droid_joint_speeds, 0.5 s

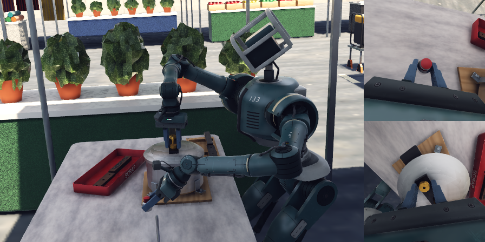R joints 119 8 -106 85 -60 83 15, 438 19 198, -1 -1 -100, 82 -57 0, 34. L joints 80 57 -91 102 -123 39 36, 597 220 80, 68 -30 -67, -40 -92 0, 31. Torso joints 260. Base. Camera 887 1583 793, -28 -91 -30, -95 31 -5

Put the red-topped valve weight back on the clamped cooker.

[-0.19, 0.04, 0.25, 0.01, -0.23, 0.18, -2.00, 0.69, 0.00, 0.00, 0.00, 0.00, 0.00, 0.00, 0.00, 1.00, 0.000, 0.000, 0.000, 0.000]
